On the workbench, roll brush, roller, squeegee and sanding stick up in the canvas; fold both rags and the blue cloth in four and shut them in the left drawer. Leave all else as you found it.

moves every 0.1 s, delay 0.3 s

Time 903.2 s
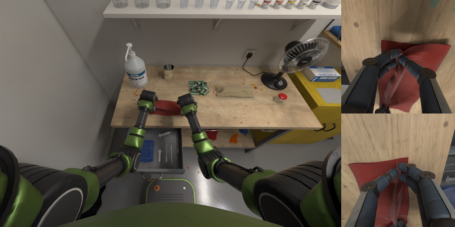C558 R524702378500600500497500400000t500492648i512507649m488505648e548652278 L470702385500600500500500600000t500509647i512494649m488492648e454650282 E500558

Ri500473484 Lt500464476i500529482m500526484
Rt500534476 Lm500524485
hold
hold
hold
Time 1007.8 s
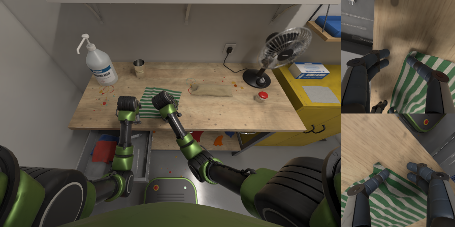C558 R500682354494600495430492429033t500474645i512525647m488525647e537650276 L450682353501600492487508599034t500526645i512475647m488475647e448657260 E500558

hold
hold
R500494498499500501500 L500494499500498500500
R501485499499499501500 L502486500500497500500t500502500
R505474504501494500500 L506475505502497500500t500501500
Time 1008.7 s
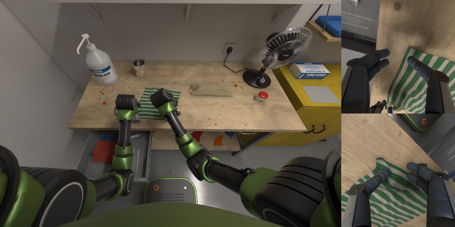C558 R500676354494600495430492429034t500474646i512525647m488525647e536650277 L450676353501600493484507598035t500527646i512475647m488475647e448657260 E500558

R530485531503486498500 L521485532502501500500
R530486531503485498500 L522486534502501500500
R530487530503485498500 L523487535503502500500
R528487529502484499500 L523486535503502500500
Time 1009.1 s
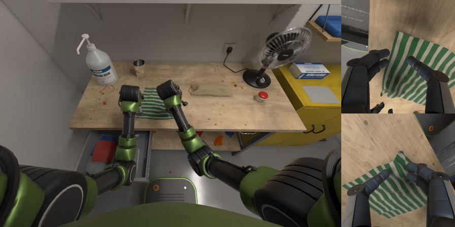C558 R508667363497600497444496417033t500474645i512525647m488525647e537648281 L456668362500600496484504599034t500526646i512475647m488475647e450655270 E500558

R527488529502483499500 L524487535502503500500
R527488530501482500500 L524487536502503500500
R527490529501481500500 L524488536501504500500
R524491526501483500500 L522489533501504500500
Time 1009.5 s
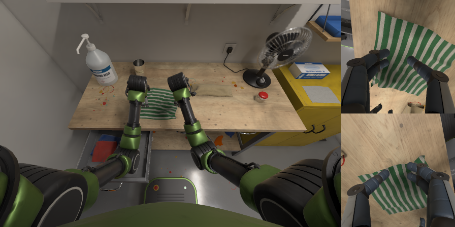C558 R518663374500600499461499408033t500474645i512525647m488525647e540647286 L464664374500600499486501599034t500526646i512475647m488475647e453650281 E500558

R520493522501485500500 L519491528
R515494517501489500500 L515493521500502500500
R511496512500492500500 L511495515500502500500
R506498506500495500500 L506496509
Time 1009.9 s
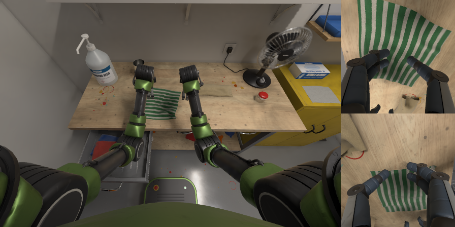C558 R527660384500600500482500402033t500474645i512525647m488525647e544644292 L472660387500600500491500600034t500526646i512475647m488475647e457644293 E500558

hold
L501499500
hold
hold
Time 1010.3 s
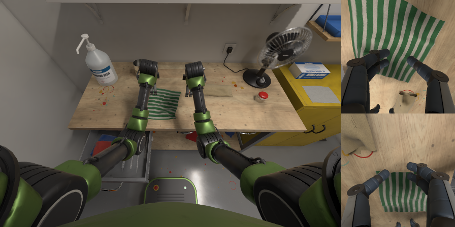C558 R531659389500600500491500400033t500474645i512525647m488525647e546642296 L475658392500600499493501600034t500526646i512475647m488475647e460640298 E500558

R500499499 B499501500
B495509500
B488522500
B482535499
L493498496501500499500 B478542499
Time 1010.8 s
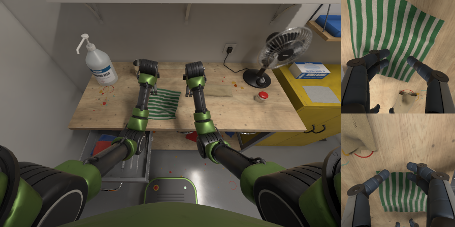C558 R530659389500600500491500400033t500474645i512525647m488525647e546642296 L476659392500600499493501600034t500526646i512475647m488475647e460640299 E500558

B478542500
B482534500
L504500501 B489520500
hold
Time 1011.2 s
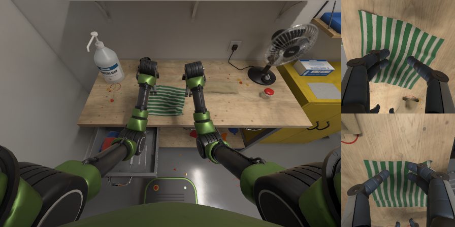C558 R530658388500600500491500400034t500474645i512525647m488525647e548642297 L475658392500600500493500600034t500526646i512475647m488475647e462640299 E500558

hold
hold
hold
hold
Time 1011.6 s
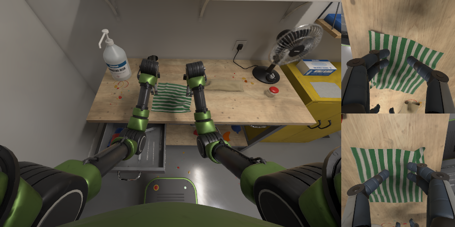C558 R532658390500600500491500400033t500474645i512525647m488525647e548642297 L477658393500600500493500600034t500526646i512475647m488475647e462640300 E500558

hold
hold
hold
hold
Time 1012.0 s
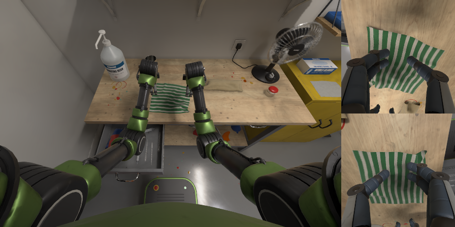C558 R530659388500600500491500400033t500474645i512525647m488525647e546642296 L475658392500600500493500600034t500526646i512475647m488475647e460640298 E500558

hold
hold
hold
R498504500500501500500m500501500 L500504502500501500500i500499500
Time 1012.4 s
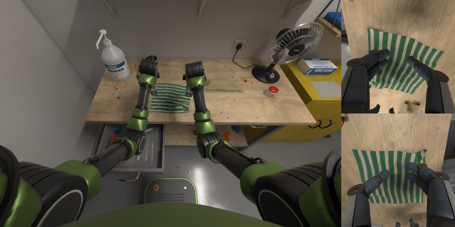C558 R531659389500600500491500400033t500474645i512525647m488525647e546642296 L476659392500600500493500600034t500526646i512475647m488475647e459640298 E500558

R497511502500502500500 L501510507500503500500
R496519505500503500500 L502519511500504500500
R495525506500504500500 L502525513500505500500
R495529505501504500500 L502529511501506500500
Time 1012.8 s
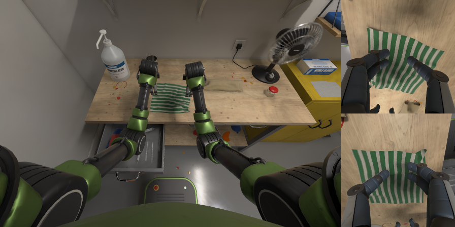C558 R531659389500600500491500400034t500474645i512525647m488525647e546642296 L476659393500600500494500600034t500526646i512475647m488475647e460640299 E500558

R496530503501504500500 L501529509501506500500
R497528501 L501528506501506499500
R498524501 L501524504500505500500
R499518500 L501520502500504500500
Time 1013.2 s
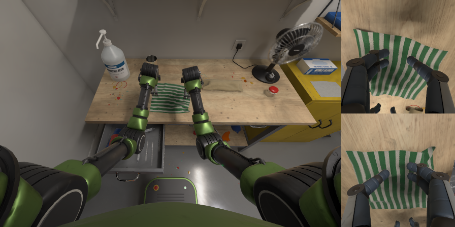C558 R529669391500600500486500401034t500474645i512525647m488526647e545643295 L476668397500600500500500600035t500526646i512475647m488475647e459639299 E500558

R500513500500500500500 L501514501
R500507499 L500508500
R500503499 L500503499
hold
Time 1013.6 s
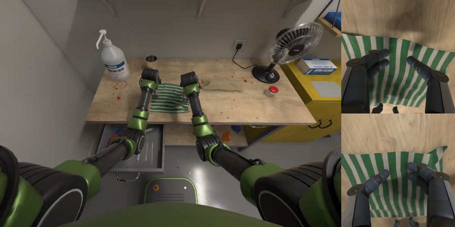C558 R528677392500600500485500401034t500474645i512525647m488526647e545644293 L477677399500600500506500600035t500526646i512475647m488475647e459640299 E500558

hold
hold
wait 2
R501499500 L501499500
hold
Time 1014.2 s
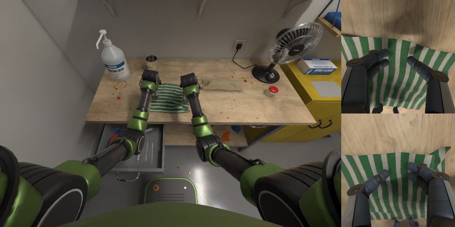C558 R528678392500600500485500401034t500474645i512525647m488526647e546644293 L477678399500600500506500600035t500526646i512475647m488475647e459640298 E500558

hold
R500499499
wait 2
R500502499 L500502499
R500505499 L500505499
R500507499 L500507498
R500507499 L500507498
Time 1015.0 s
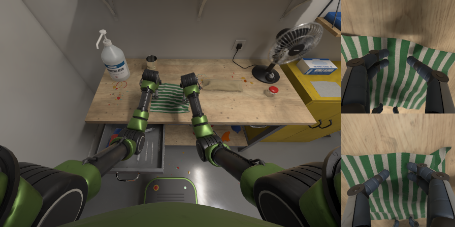C558 R528678392500600500485500401034t500474645i512525647m488526647e546644293 L477678400500600500506500600035t500526646i512475647m488475647e459640299 E500558

R500506499 L500506499
R500505499 L500504499
R500503499 L500503499
R500503499 L500502499
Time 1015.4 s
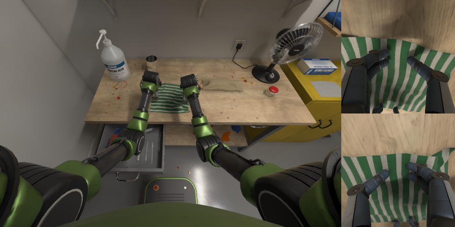C558 R528681392500600500485500401034t500474645i512525647m488526647e546644292 L477681399500600500506500600035t500526646i512475647m488475647e459640298 E500558

hold
Ri500501500 L500501499
hold
Lt500501500
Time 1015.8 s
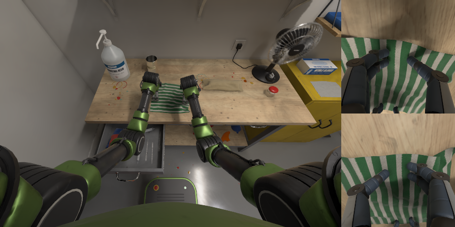C558 R528682392500600500485500401034t500474645i512525647m488526647e546644292 L477682400500600500506500600034t500526646i512475647m488475647e459640298 E500558

Lm500500499
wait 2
Rt500504500i500497500m500496500 Lt500496500i500504500m500503500
Ri500496500m500495500 Lt500495500i500505500m500504500
Rt500504500i500495500
Rt500504500i500496500m500495500 Lt500495500i500505500m500504500
Rt500504500i500496500m500495500 Lt500495500i500505500m500504500
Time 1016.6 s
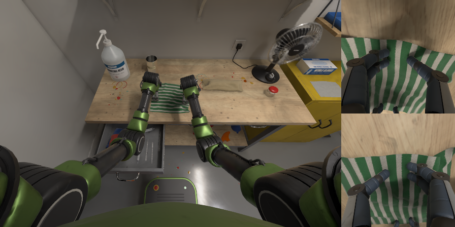C558 R528682392500600500485500401031t500476645i512524646m488524647e546644293 L477682400500600500506500600032t500525645i512476646m488476646e459640298 E500558

Rt500504500i500496500m500495500 Lt500495500i500505500
Rt500504500i500496500m500495500 Lt500495500i500505500m500504500
Rt500504500i500496500m500495500 Lt500495500i500505500
Rt500504500i500496500m500496500 Lt500496500i500505500m500504500
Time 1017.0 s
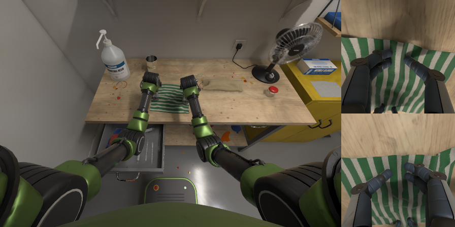C558 R528682392500600500485500401021t500480645i512519646m488519646e546644293 L477682400500600500506500600021t500519645i512482646m488481646e459640298 E500558

Rt500505500i500496500m500496500 Lt500496500i500505500m500504500
Rt500505500i500496500m500496500 Lt500496500i500505500
Rt500505500i500496500m500496500 Lt500495500i500505500m500504500
Rt500505500i500496500m500496500 Lt500495500i500506500m500504500
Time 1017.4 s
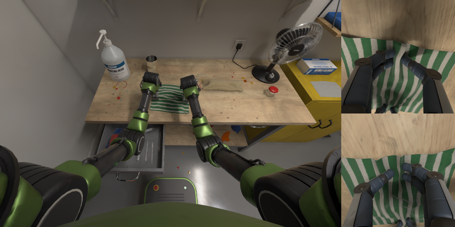C558 R528682392500600500485500401012t500485645i512515646m488514646e546644293 L477682400500600500506500600011t500514645i512487647m488484646e459640298 E500558

Rt500505500i500496500m500496500 Lt500499500i500506500m500505500
Rt500505500i500496500m500496500 Lt500501500i500506500m500506500
Rt500505500i500496500m500495500 Li500506499m500507499
Ri500495500 Li500507499m500507499
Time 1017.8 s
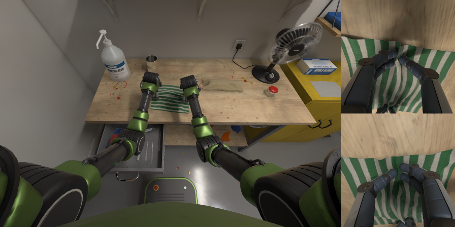C558 R528682392500600500485500401002t500490646i512510646m488510646e546644293 L477682400500600500506500600005t500511646i512491647m488486647e459640298 E500558

Rt500501499i500495500m500493499 Lt500492497i500505497m500506497
Ri500494500m500498499 Lt500479490i500514493m500516493
Ri500493499 Lt500469481i500521487m500524487
Rt500504499i500498499m500497499 Lt500469480i500523486m500523488
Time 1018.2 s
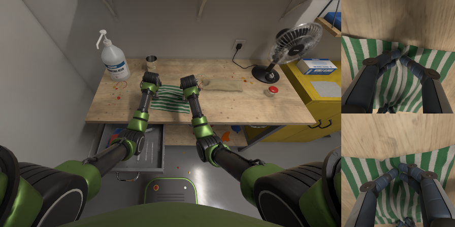C558 R528682393500600500485500401000t500491647i512508647m488509648e546644293 L477682400500600500506500600003t500513646i512497647m488489648e459640299 E500558

Rt500516493i500490495m500487495 Lt500471481
Rt500527484i500481489m500478489
Rt500534477i500474485m500472484
Ri500475485
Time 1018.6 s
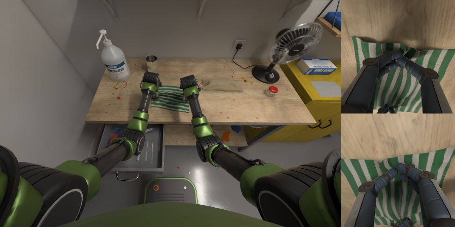C558 R528682393500600500485500401000t500490647i512505647m488509647e546644293 L477682400500600500506500600000t500508644i512498646m488495644e459640299 E500558

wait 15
R501499498 L499499499
R501497498 L499496499
R501493498 L499493499
R500490499 L500490499
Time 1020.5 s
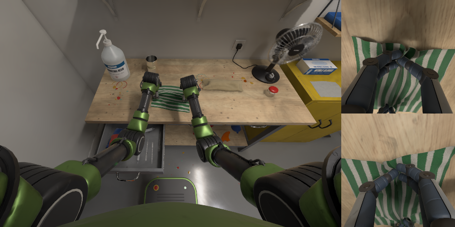C558 R528682393500600500485500401000t500492645i512505646m488506647e546644293 L477682400500600500506500600000t500507644i512498646m488495644e459640298 E500558

R500486499 L500486499
R500484499t500529480i500481488 L500483499
R501480499 L499480499
R501479499 L499480499
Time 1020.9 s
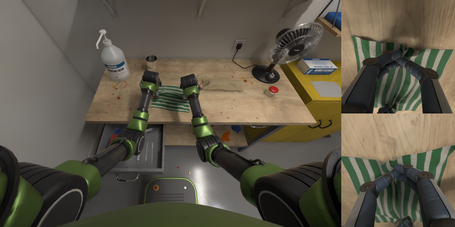C558 R528680392500600500485500401000t500494645i512498644m488506646e546644292 L477680399500600500506500600000t500507644i512498646m488496644e459640298 E500558

R501485499 L499485499
hold
hold
L500499499
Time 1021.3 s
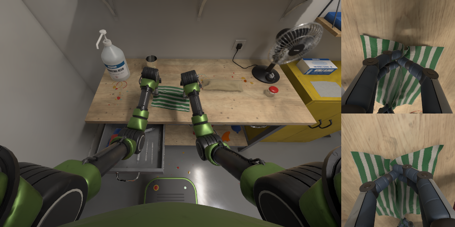C558 R528673392500600500485500401000t500494645i512498644m488506646e545643294 L477674399500600500506500600000t500507644i512498646m488495644e459639299 E500558

hold
L500500499
R500505499 L500504499
R500511500 L499507499
R500516500 L499511499
R500516501 L499511499
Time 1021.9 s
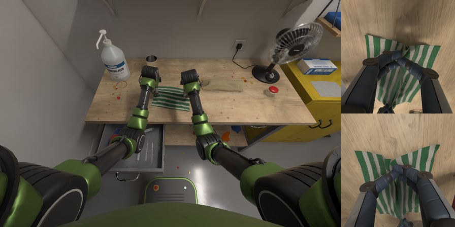C558 R528672392500600500485500401000t500494645i512498644m488506646e545643294 L477672399500600500506500600000t500507644i512498646m488495644e459639300 E500558

R501515501 L500511499
R501513502 L500510499
R501511501 L500508499
R500508501 L500506498
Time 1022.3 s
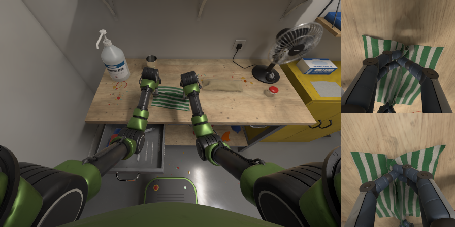C558 R528677393500600500485500401000t500494645i512498644m488506646e545643294 L477676399500600500506500600000t500507644i512498646m488496644e459640299 E500558

R500505500 L500504499
R500504499 L499503499
hold
hold
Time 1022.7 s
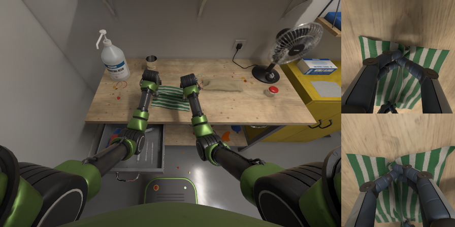C558 R528681394500600500485500401000t500494644i512498643m488506646e545643293 L477679399500600500506500600000t500507644i512498646m488496644e459640299 E500558

L500500499
hold
hold
hold
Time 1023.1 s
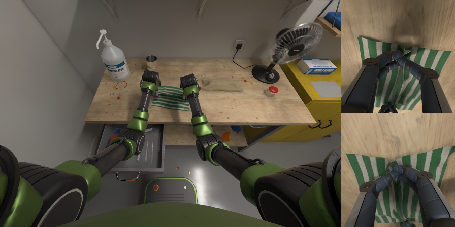C558 R528681394500600500485500401000t500494644i512498643m488506646e546643294 L477680400500600500506500600000t500507644i512498646m488496644e459640299 E500558

Ri500484490m500475486
Rt500518488i500494495m500486492
Rt500495498i500515502m500506499
Rt500478501i500522503m500521501
Rt500474502i500530503m500524501
R500500499t500476502i500523502m500518501
Rt500484501m500511501
Rt500496501i500508501m500507501
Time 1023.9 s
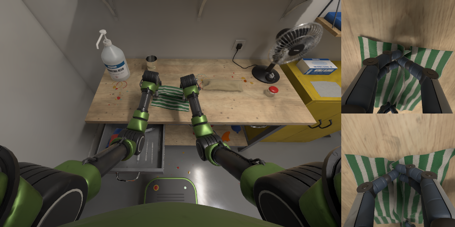C558 R528682394500600500485500401004t500489643i512508644m488512645e546643293 L477680399500600500506500600000t500507644i512498646m488496644e459640298 E500558

Rt500501500
Rt500506499i500497500m500497499
Rt500513497i500489498m500488498
R500500499t500519494i500483496m500483496
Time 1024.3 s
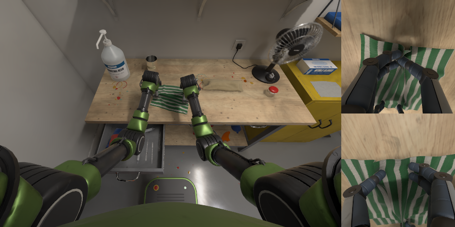C558 R528682394500600500485500401045t500467646i512529646m488529646e546643294 L477680399500600500506500600000t500507644i512498646m488496644e459640298 E500558

Rt500513496i500487497m500487497
Rt500505500i500494500m500494500
Rt500488505i500511503m500511503
Rt500485504i500514503m500515503 L500499499
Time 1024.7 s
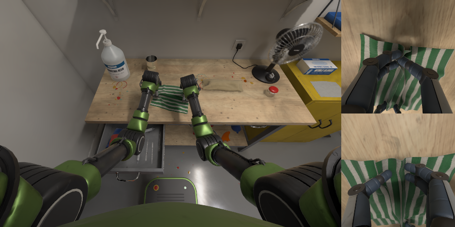C558 R528682394500600500485500401017t500483641i512518644m488517644e546643293 L477680399500600500506500600000t500507644i512498646m488496644e459640298 E500558

R500499500i500512502
Rt500493501i500508501
Rt500497501i500506501m500504501
Ri500505501
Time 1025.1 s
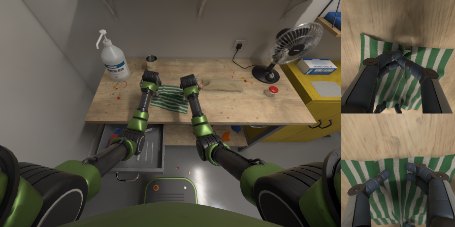C558 R528682394500600500485500401033t500474645i512524646m488525646e546643293 L477680399500600500506500600000t500507644i512498646m488496644e459640298 E500558

Ri500505501
hold
Rt500499500
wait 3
R500498500499501500500
R500497500498502500500
R500497502498502500500m500501500
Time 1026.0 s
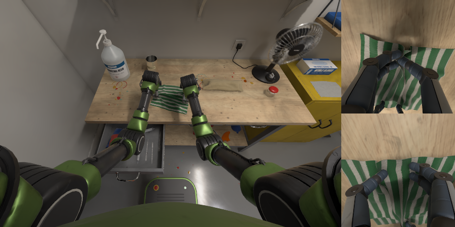C558 R528682394500600500485500401041t500470645i512530646m488529647e546643294 L477680399500600500506500600000t500507644i512498646m488496644e459640298 E500558

R499498502i500499500m500499500
R499500502i500497500
R500502500
R500502499
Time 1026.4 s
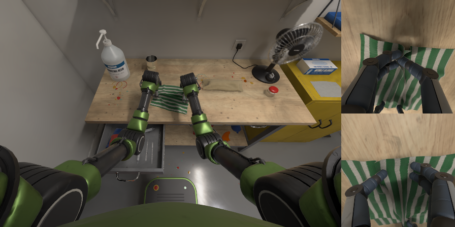C558 R528682394500600498483498401044t500470646i512532647m488530647e545642295 L477680399500600500506500600000t500507644i512498646m488496644e459640298 E500558

R500502499
hold
hold
hold
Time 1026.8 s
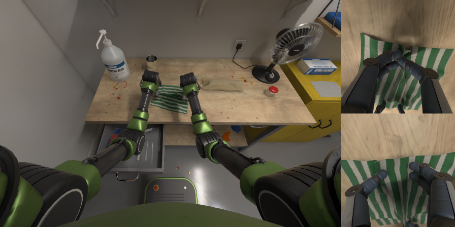C558 R528682395500600498483498402042t500470645i512529647m488529647e545642296 L477680399500600500506500600000t500507644i512498646m488496644e459640298 E500558

Rt500505500i500494499m500494499
hold
Ri500494500
Rt500505500i500495500m500496500
Ri500495500m500496500
Rt500504500i500495500m500496500
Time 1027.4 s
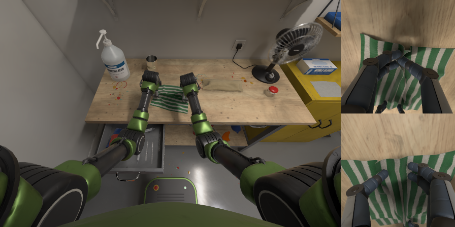C558 R528682395500600498483498402035t500473645i512526646m488525646e545642296 L477680400500600500506500600000t500507644i512498646m488496644e459640299 E500558

Rt500504500i500495500m500496500
Rt500504500i500495500m500496500
Rt500504500i500495500m500496500
Rt500504500i500495500m500496500
